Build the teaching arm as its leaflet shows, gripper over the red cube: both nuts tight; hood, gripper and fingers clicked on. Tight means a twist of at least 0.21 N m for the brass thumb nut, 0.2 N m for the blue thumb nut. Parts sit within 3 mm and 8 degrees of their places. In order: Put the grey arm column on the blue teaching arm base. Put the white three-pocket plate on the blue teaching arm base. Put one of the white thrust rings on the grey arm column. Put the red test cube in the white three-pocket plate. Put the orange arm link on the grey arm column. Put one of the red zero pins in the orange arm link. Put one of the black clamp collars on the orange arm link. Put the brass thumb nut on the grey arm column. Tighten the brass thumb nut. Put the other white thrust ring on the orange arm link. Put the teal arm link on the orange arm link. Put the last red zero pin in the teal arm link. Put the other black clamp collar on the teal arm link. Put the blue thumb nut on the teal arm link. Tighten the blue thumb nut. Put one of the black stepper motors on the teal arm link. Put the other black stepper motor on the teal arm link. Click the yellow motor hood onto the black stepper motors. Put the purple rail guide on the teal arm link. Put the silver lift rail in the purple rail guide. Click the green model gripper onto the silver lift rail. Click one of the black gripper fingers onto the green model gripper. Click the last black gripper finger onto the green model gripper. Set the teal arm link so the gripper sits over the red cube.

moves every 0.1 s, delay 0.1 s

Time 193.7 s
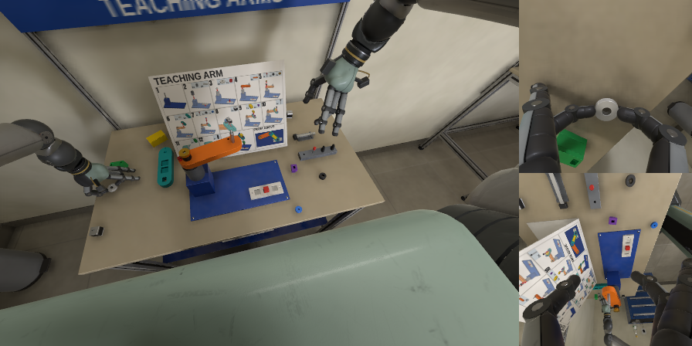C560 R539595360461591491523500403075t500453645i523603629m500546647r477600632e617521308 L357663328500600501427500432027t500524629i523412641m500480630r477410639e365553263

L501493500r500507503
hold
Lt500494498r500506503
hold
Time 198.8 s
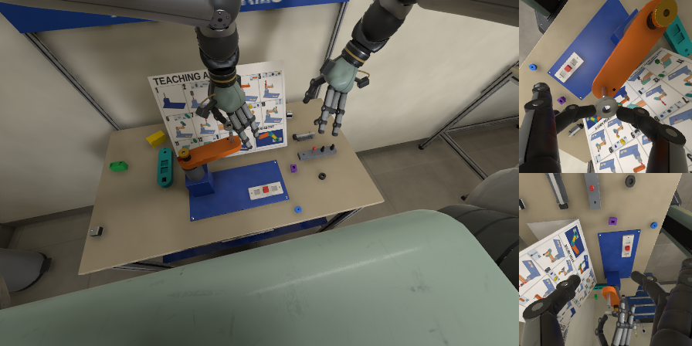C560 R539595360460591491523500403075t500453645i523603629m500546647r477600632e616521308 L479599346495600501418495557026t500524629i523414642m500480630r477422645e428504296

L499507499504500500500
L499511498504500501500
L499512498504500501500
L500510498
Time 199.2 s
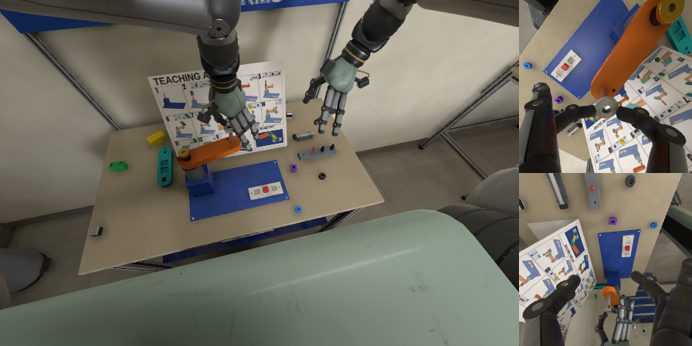C560 R539595360460591491523500403075t500453645i523603629m500546647r477600632e616521308 L478602346494600506418492557026t500524629i523414642m500480630r477422645e427505297

L500507499
L499505499501500500500
L499504499
L499502498
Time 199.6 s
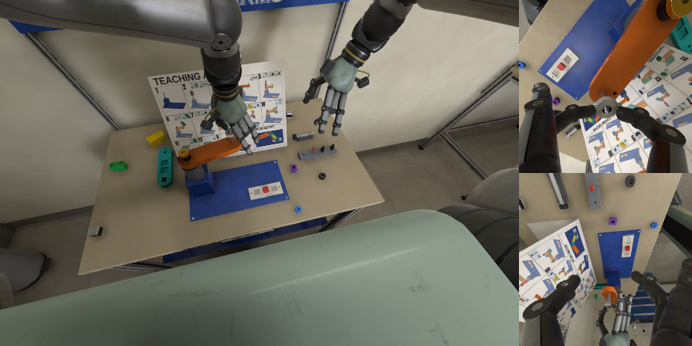C560 R539595360460591491523500403075t500453645i523603629m500546647r477600632e616521308 L479606347494599508418490557026t500524629i523414642m500480630r477422645e427507298

hold
hold
hold
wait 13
L499505498
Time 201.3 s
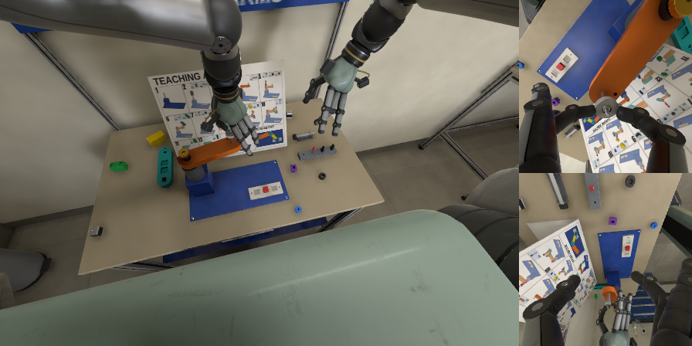C560 R539595360460591491523500403075t500453645i523603629m500546647r477600632e616521308 L479607346494599508418490557026t500523629i523413641m500480631r477422645e427508298

L499511498
L499516499
L499517499
L499514498
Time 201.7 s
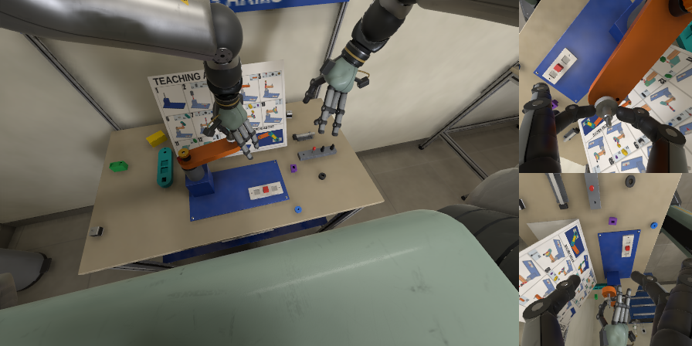C560 R539595360460591491523500403075t500453645i523603629m500546647r477600632e616521308 L479612347494599508418490557026t500523629i523413641m500480631r477422645e427510299

L499509498
L499504498
hold
hold
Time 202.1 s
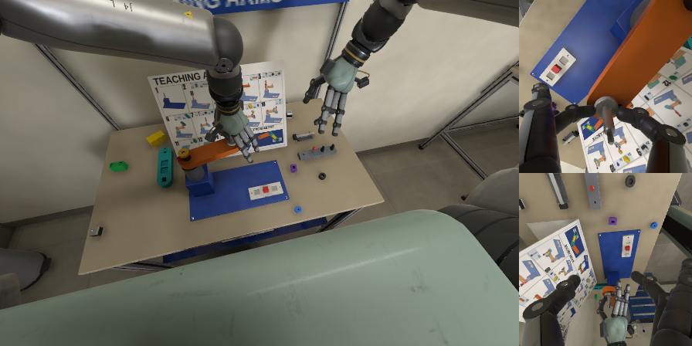C560 R539595360460591491523500403075t500453645i523603629m500546647r477600632e616521308 L479616346494599508418490557026t500523629i523413641m500480631r477422645e427513301

L499500499
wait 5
Lt500496498i500498499
Lt500498499i500499500m500503499
Lt500501500m500500501
Lm500499500
Lt500501500m500499500
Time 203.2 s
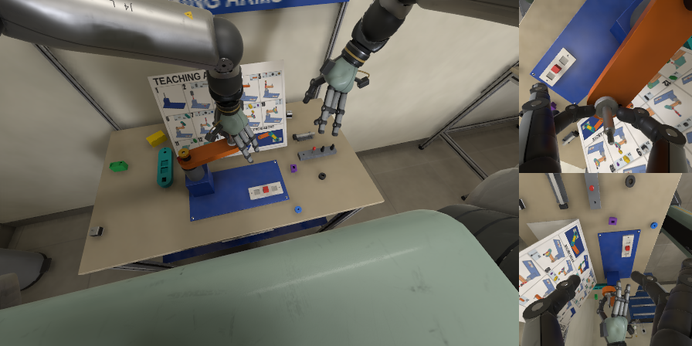C560 R539595360460591491523500403075t500453645i523603629m500546647r477600632e616521308 L479616346494599508418490557027t500524629i523413641m500479631r477422645e427513301

Lt500502500m500499499
Lt500503500i500499500m500497499
Lt500507501i500496497m500493500r500494497
Lt500506500i500490493m500494500r500486492
